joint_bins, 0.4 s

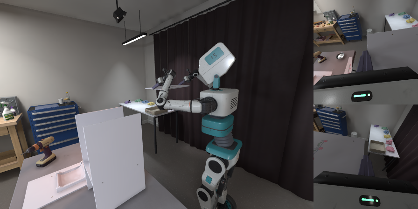R joints 101 48 -59 104 55 -92 -132, 610 -270 583, 86 -8 -50, -7 -100 4, 0. L joints 88 24 -42 101 35 -106 -136, 619 164 581, 87 3 -50, 2 -100 -3, 0. Torso joints 401. Base. Camera -330 1077 703, 69 -69 -22, -71 -70 -3

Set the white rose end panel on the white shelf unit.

128 128 128 128 128 128 128 0 128 128 128 128 128 128 128 0 128 136 128 138
